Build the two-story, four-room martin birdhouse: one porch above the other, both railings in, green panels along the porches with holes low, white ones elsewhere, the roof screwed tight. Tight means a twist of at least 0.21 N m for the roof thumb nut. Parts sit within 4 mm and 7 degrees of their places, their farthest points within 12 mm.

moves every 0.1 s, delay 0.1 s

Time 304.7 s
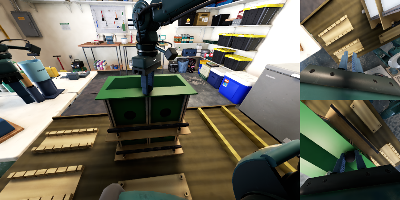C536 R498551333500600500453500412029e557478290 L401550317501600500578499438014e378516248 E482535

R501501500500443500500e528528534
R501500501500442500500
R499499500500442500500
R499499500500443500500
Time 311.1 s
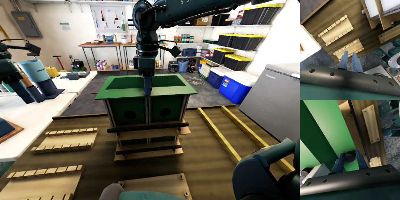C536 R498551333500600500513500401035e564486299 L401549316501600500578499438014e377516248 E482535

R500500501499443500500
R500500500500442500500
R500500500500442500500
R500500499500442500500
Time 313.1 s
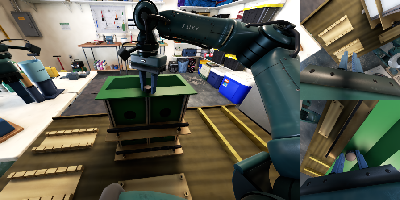C536 R498551333500600500408500540035e569513318 L401550316501600500578499438014e378516248 E482535

R500500500500442500500e498509505
R500500500500442500500e499505503
R500500500500450500465e500497499
R500500500500488500500
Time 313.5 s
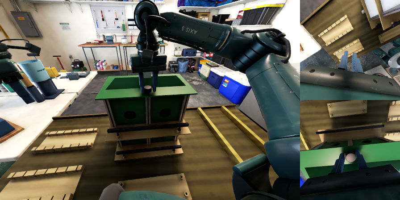C536 R498551333500600500409500459035e569515319 L401550317501600500578499438014e378516248 E482535

R500500500500530500500e501490495
R501500501500554500500
R501500501500559499500
R502500501500559499500e500488494
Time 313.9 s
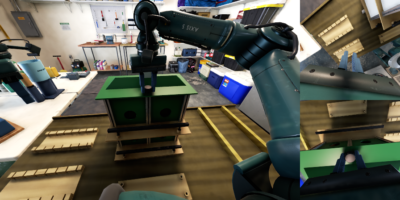C536 R498551333500600500400500498029e570511317 L401550317501600500578499438014e378516248 E482535

R502500501500559500500
R503500501500559499500
R503500501500559499500e500487493
R503500501500560499500
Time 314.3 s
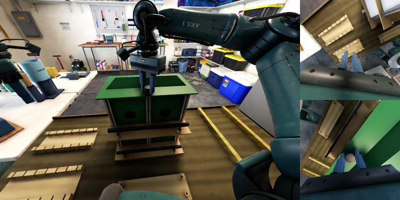C536 R498551333500600500431500573029e570506314 L401550316501600500578499438014e378516248 E482535

R504500501500560499500
R504499500500559499500
R504499500499559499500e500486491
R504499499500559499500e499485490
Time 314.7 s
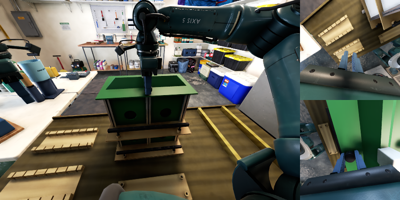C536 R498551333500600500508500600029e570502311 L401550316501600500578499438014e378516248 E482535

R504499499500559499500e499486490
R504499499499559499500e499486490
R504499498499559500500e498486490
R504499498499559500500e498486489
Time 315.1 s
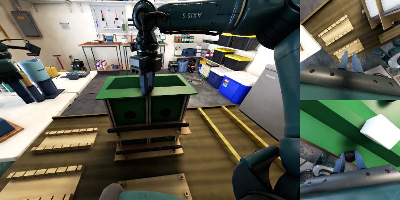C536 R498551333500600500579500561029e569496307 L401550316501600500578499438014e378516248 E482535

R503499498499559500500e496486488
R503499498499559500500
R503499498499559500500
R502499498500559500500e496489491
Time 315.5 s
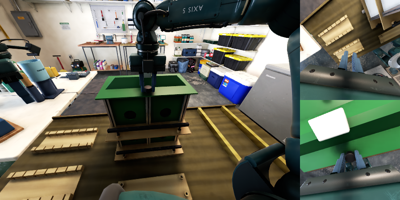C536 R498551333499600500598501482029e567490303 L401550316501600500578499438014e378516248 E482535

R502499498500559500500e498494495
R502499498500559500500e500498498
R501499498500559500500
R501499499500559500500
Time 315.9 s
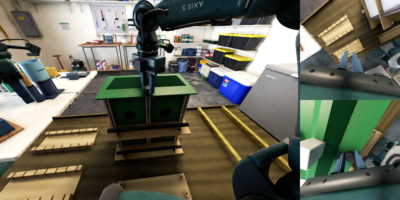C536 R498551333500600500553500415029e566488301 L401550316501600500578499438014e378516248 E482535

R501499499500557500500
R501499499500551500500
R501499499500545500500e486483481
R501500500500538500500e474475470
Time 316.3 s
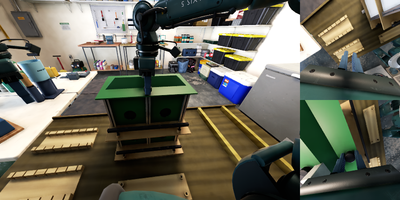C536 R498551333500600500479500402029e561482295 L401550316501600500578499438014e378516248 E482535

R501499500500523500500
Re489492489
hold
hold
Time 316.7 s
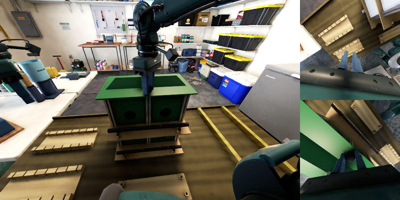C536 R498551333499600500453500412029e556477288 L401550316501600500578499438014e378516248 E482535

R501499500500477499510e514511516
R501499500500453499506e525523530
R501499500500443500500
R500500500500442500500e518526527
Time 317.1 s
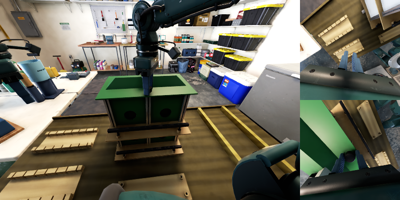C536 R498551333500600500493500400035e563484297 L401550316501600500578499438014e378516248 E482535

R499500500499442500500
R500500501499442500500
R500500500500442500500
R500500499500442500500
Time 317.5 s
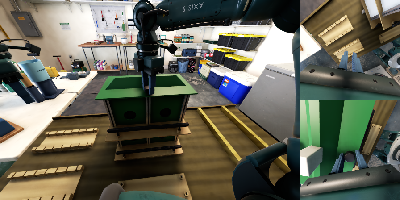C536 R498551333500600500569500428035e568493305 L401550316501600500578499438014e378516248 E482535

R499500499500443500500
R500501500499443500500
R500501500500442500500e503512509
R500500500500442501500e502507505
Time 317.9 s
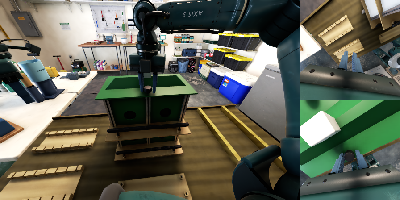C536 R498551333500600499600500503035e569499310 L401550317501600500578499438014e378516248 E482535

R500499500500442500500
R500500500500442500500
R500500500500442500500e501511507
R500501500500442500500
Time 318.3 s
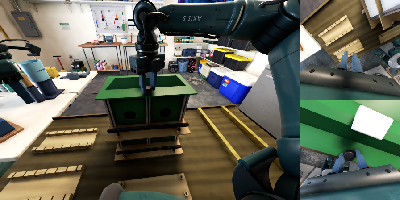C536 R498551333500600500565500576035e570503312 L401550317501600500578499438014e378516248 E482535

R500500500500442500500
R500500500499442500500e500511506
R500500500500442500500
R500500500500442500500
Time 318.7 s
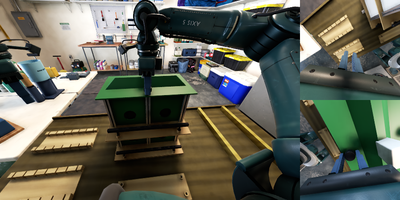C536 R498551333500600499487501599035e570507315 L401550316501600500579499438014e378516248 E482535

R500500500500442500500
R500500500500443500500e499508505
R500500500500443500500
R500500500500442500500
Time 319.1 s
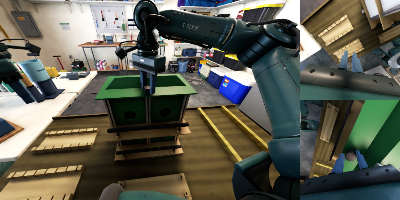C536 R498551333500600500418500557035e570512317 L401550317501600500578499438014e378516248 E482535

R500500500500442500500
R500500500500442500500e498507503
R500500500500442500500e499501500
R500500500500449500465e500497499
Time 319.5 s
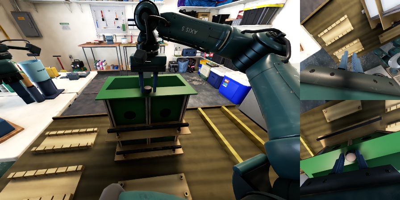C536 R498551333500600500403500477035e569515319 L401550316501600500579499438014e378516248 E482535

R500500500500488500500
R500500500500531500500
R501500501500554499500e502489494
R502500501500559499500
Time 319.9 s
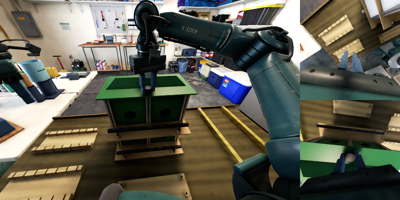C536 R498551333500600500403500476029e570512318 L401550317501600500578499438014e378516248 E482535

R502500501500559499500
R502500501500559499500
R502500501500560499500e501487493
R503500501500560499500
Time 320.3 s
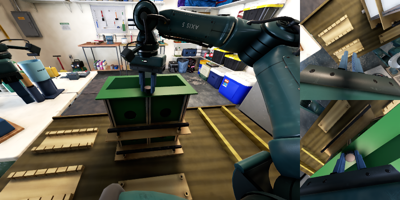C536 R498551333500600500417500556029e570508315 L401550316501600500578499438014e378516248 E482535

R503500501500559499500
R503500500500559499500e500487492
R503500500499560499500
R504500500499560499500
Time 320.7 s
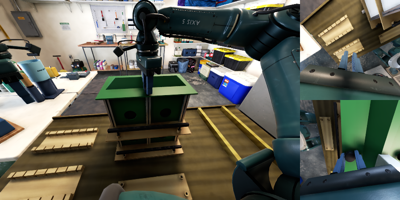C536 R498551333500600500486500599029e570503312 L401550316501600500578499438014e378516248 E482535

R504500500500559499500e500487491
R504500499499559500500e499486490
R504500499499559500500e499486490
R503500499499559499500
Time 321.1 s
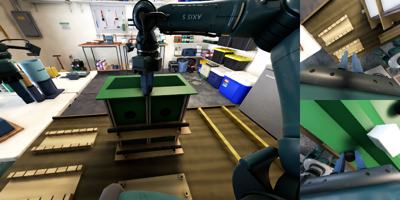C536 R498551333499600500564500577029e569497309 L401550316501600500578499438014e378516248 E482535

R503500498499560499500
R503500498499560500500
R503500498500559500500e496484487
R503500498500559500500
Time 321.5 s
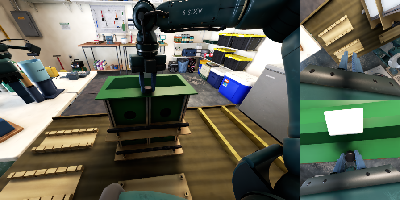C536 R498551333499600500600501504029e567492304 L401550316501600500578499438014e378516248 E482535

R502500498500559500500
R502500498499559500500e497493494
R502500498500559500500e500500499
R502500499500559500500
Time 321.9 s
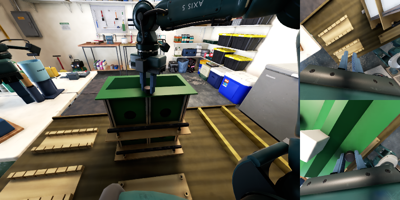C536 R498551333499600500570500429029e566489302 L401550316501600500578499438014e378516248 E482535

R501500499500559500500
R501500499500558500500
R501500499500553500500
R501500499500546500500e487483483
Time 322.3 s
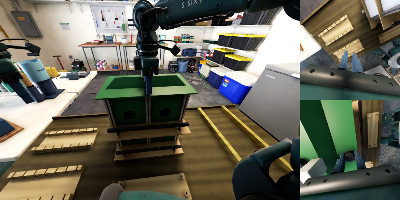C536 R498551333500600500496500400029e563484297 L401549316501600500578499438014e378516248 E482535

R501500499500538499500e476476471
R501500500500523499500e478481475
hold
R501500501500501500500
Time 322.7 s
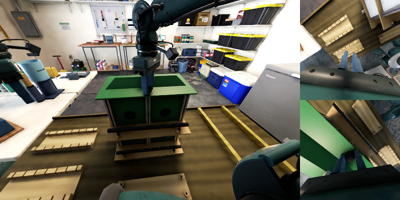C536 R498551333500600500453500411029e556478289 L401550317501600500578499438014e378516248 E482535

hold
R501500500500495500510
R501500500500474500506e514510515
R501500500500454500500e524522529
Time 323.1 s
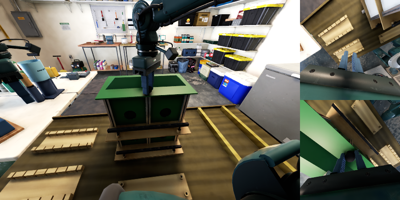C536 R498551333500600500459500409033e558479291 L401549317501600500578499438014e378516248 E482535

R501500501500444500500
R500500501500443500500
R499499500500442500500
R499500499500442500500
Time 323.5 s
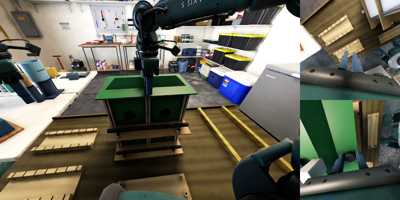C536 R498551333500600500537500407035e565488301 L401550316501600500578499438014e378516248 E482535

R500500500499442500500
R500500500499442500500
R500500500500443500500
R500500499500443500500e504512509
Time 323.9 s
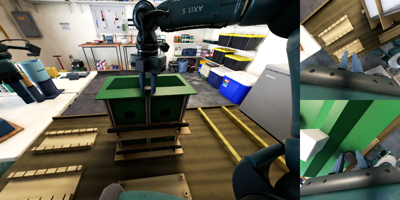C536 R498551333500600499594500465035e568495307 L401550316501600500578499438014e378516248 E482535

R500500500500442500500
R500500500500442500500
R500501500500442500500e502509506
R500500500499442500500
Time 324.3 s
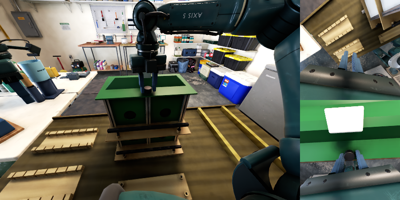C536 R498551333500600500589500546035e569500310 L401550316501600500578499438014e378516248 E482535

R500500500499442500500e501509506
R500500500500442500500
R500500500500442501500
R500500500500442500500e501512507
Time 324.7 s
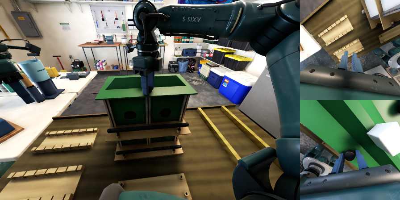C536 R498551333500600500525500597035e570504313 L401550317501600500578499438014e378516248 E482535

R500500500500443500500
R500500500500442500500
R500500500499442500500e500510505
R500500500500442500500
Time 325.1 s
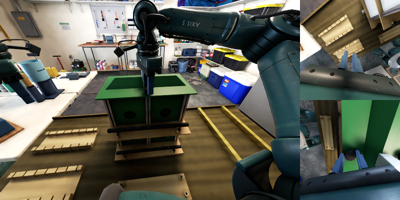C536 R498551333500600500445500584035e570509316 L401550317501600500578499438014e378516248 E482535

R500500500500442500500
R500501500500442500500
R500500500500442500500e499508504
R500500499500442500500
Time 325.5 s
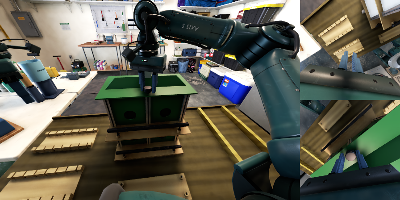C536 R498551333500600500401500515035e569513318 L401549316501600500578499438014e378516248 E482535

R500500499500442500500
R500500500500453500465
R500500501500493500500e499499500
R500500500500533500500
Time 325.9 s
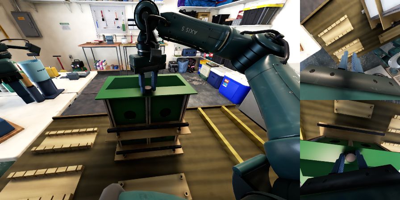C536 R498551333500600500415500448030e569516319 L401549316501600500578499438014e378516248 E482535

R501500501500554499500
R501500501500559499500e501489495
R502500501500559500500
R502500501500559499500
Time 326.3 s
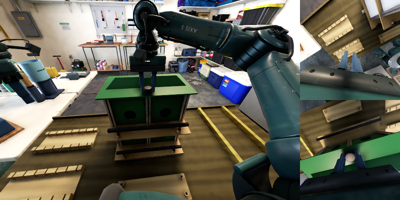C536 R498551333500600500402500518029e569512318 L401550317501600500578499438014e378516248 E482535

R503500501500559499500e501488494
R503500501500559499500
R503500501500559499500
R503500500500559499500e501488493
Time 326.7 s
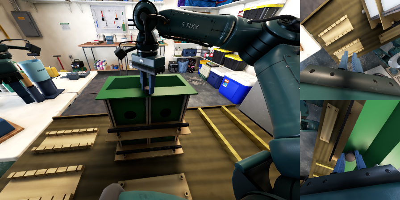C536 R498551333500600500447500585029e570508315 L401550317501600500578499438014e378516248 E482535

R503500500500559499500
R504500500500559499500
R504500500500559500500e501487491
R504500499500560500500e500485490
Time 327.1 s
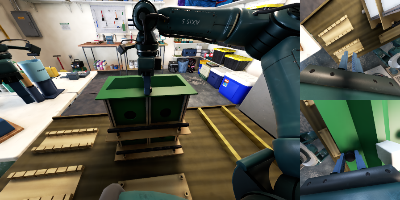C536 R498551333500600500526500597029e570503312 L401550316501600500578499438014e378516248 E482535

R504500499499560499500e499485490
R503500499499561499500
R501500501500560500500
R500500502501560500500
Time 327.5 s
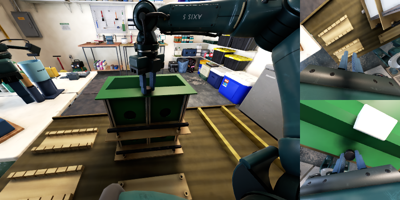C536 R498551333500600499588501547029e569498309 L401550317501600500578499438014e378516248 E482535

R501500502500561500500e496484488
R502500502500562499500
R502500502500561499500
R503500502500560500500
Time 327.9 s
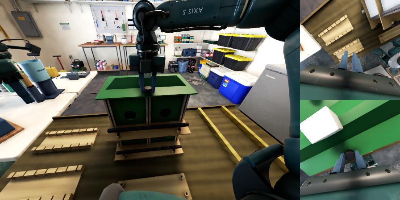C536 R498551333500600500594500467030e567492304 L401550317501600500578499438014e378516248 E482535

R503500502500561500500
R503500500500562499500e496491492
R502500500500561499500
R502500500500559499500
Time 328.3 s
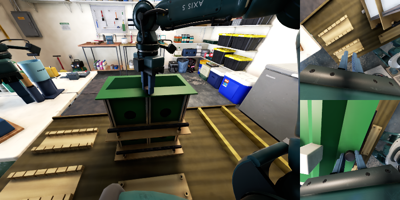C536 R498551333499600500539500408030e565488301 L401550316501600500578499438014e378516248 E482535

R502500500500555500500
R501500499500550500500e487482480
R500500500500537500500e482479475
R500500501501519500500
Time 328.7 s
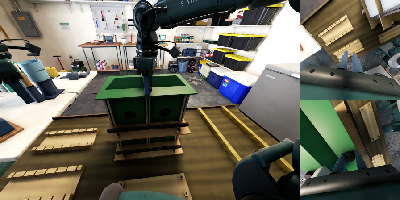C536 R498551333500600500468500405029e560481293 L401550316501600500578499438014e378516248 E482535

R500500501
hold
R500500501500502500500
R500500501500502500510
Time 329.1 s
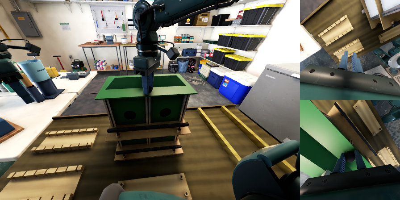C536 R498551333500600500460500409029e559480292 L401549317501600500578499438014e378516248 E482535

hold
hold
hold
hold
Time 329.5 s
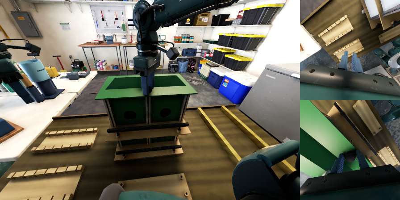C536 R498551333500600500458500409039e559480292 L401549317501600500578499438014e378516248 E482535

hold
R500488500
R501475500
R503468499500499500500
R507469497500498500500e511500498
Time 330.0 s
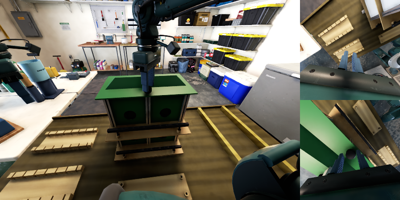C536 R499544333500600500458500409039e559478290 L401550316501600500578499438014e378516248 E482535

R521479495500496500500e526504501
R536490492500493500500e542511503
R547495489500491500500e554520504
R552496488500490500500e558527504
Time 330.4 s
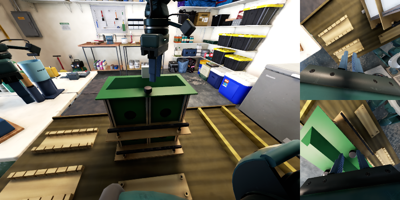C536 R509537330499600500465500406039e576483290 L401550317501600500578499438014e378516248 E482535

R553496488499490500500e555528499
R553496488499490499500e551531496
R553496488500490499500e546531492
R553496488500489499500e542531488
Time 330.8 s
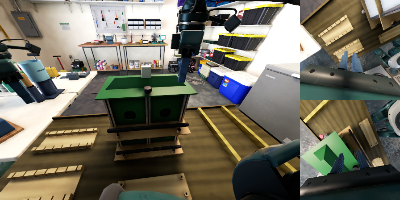C536 R531535325499600500479500402039e598496289 L401550317501600500578499438014e378516248 E482535

R552496487499489499500e538535490
R549496488499490499500
R539497491500493499500
R527498494500495499500
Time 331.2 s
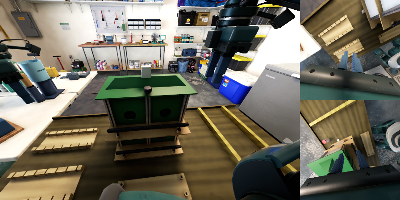C536 R552533320499600500494500400039e612509284 L401550316501600500578499438014e378516248 E482535

R514499497
hold
R500500500e499502503
hold
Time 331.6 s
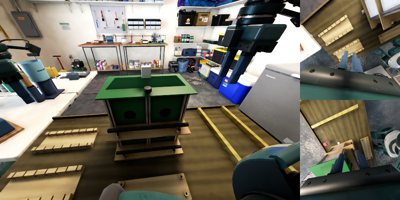C536 R557533319500600500497500400039e613512283 L401550316501600500578499438014e378516248 E482535

hold
hold
hold
hold
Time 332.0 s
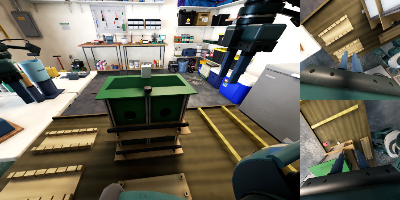C536 R557533319500600500497500400039e613512284 L401549316501600500578499438014e378516248 E482535

hold
hold
hold
hold
